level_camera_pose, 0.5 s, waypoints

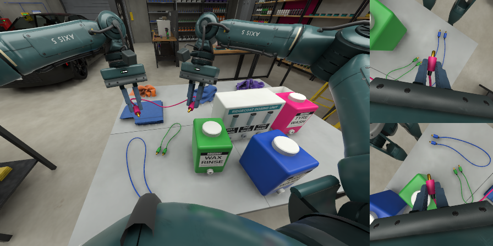R 28 231 357, -18 93 -31, -87 0 49, 17. L -160 229 332, 15 94 -30, -89 0 -46, 17. Base. Head -15 42. Camera 586, 0 67 74, 100 0 0
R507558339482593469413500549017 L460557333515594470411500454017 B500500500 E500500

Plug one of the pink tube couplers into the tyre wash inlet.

R499554341452581466442500582000 L459554335545584470444500417000
